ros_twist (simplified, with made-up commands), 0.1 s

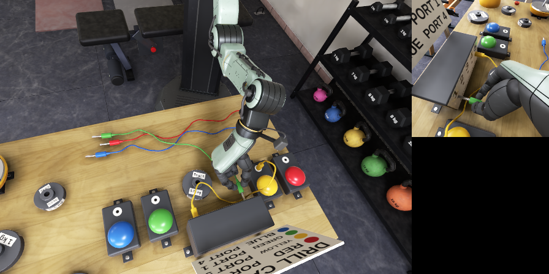R 795 170 70, 26 45 -85, 35 -87 -35, 0, tips 21 43 149, 21 70 151, 8 53 79, -13 50 69. Base. Camera 1031 34 679, -52 4 -85, -12 99 12

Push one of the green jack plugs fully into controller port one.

twist: {linear: {x: 0.037, y: 0.018, z: 0.004}, angular: {x: 0.00, y: 0.00, z: 0.00}}
gripper: {position: 0.000}
thumb: {thumb_x: 0.000, thumb_y: 0.000, thumb_z: 0.000}
index: {index_x: 0.000, index_y: 0.000, index_z: 0.000}
middle: {middle_x: 0.000, middle_y: 0.000, middle_z: 0.000}
ring: {ring_x: 0.000, ring_y: 0.000, ring_z: 0.009}
cmd_vel: {linear: {x: 0.000, y: 0.000}, angular: {z: 0.00}}
